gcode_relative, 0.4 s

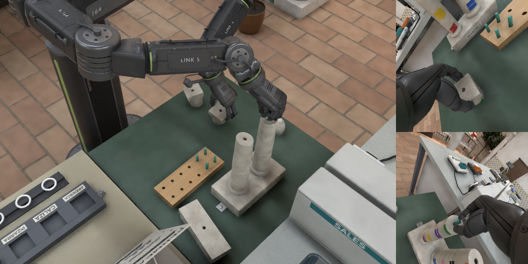R 668 11 272, 1 0 -100, 94 33 1, 7, tips 13 26 105, 13 54 106, 6 37 58, -9 34 51, -18 33 47. L 448 103 54, -16 10 -98, -99 0 16, 50, tips 13 -8 105, 20 -71 105, 5 -71 105, -8 -34 53, -18 -33 48. Base. Camera 998 -637 1067, -42 48 -77, 76 66 0

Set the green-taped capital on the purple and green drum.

T1 G91 G1 X-10.3 Y-14.2 Z30.5 A0.0 B0.0 C0.0 S8.1
T1 M100 (middle) -1.0 0.1 0.7
T1 M100 (ring) 0.1 -0.4 3.7
T2 G91 G1 X10.4 Y-3.8 Z54.5 A-0.2 B-0.6 C-0.5 S35.1
T2 M100 (thumb) 0.1 -1.5 -1.0
T2 M100 (index) 0.2 3.1 0.1
T2 M100 (middle) 0.1 2.1 -0.5
T2 M100 (ring) 0.0 0.0 -1.2
T2 M100 (little) -0.4 -0.7 -2.6
